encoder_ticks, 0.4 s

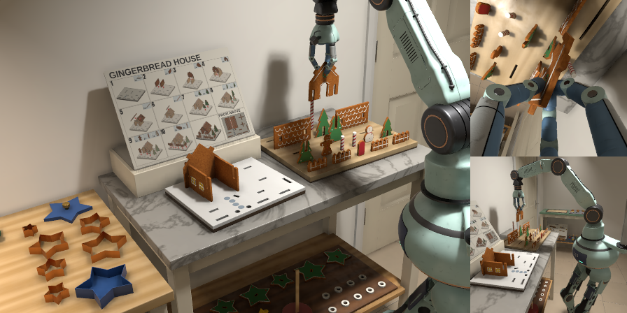R joints 52 30 70 5 77 -11, 359 -446 1121, -1 1 -100, 75 -67 -1, 4, tips 0 -13 146, 7 5 145, -7 5 145. Torso joints 289. Camera 101 1226 1628, 30 -85 -44, -95 -31 -5
2638,2394,2840,2109,2919,1920,4,0,-13,146,7,5,145,-7,5,145,289

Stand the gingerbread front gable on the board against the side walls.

2506,2313,2938,2106,2908,2034,0,0,-2,141,1,-4,140,-2,-4,140,289
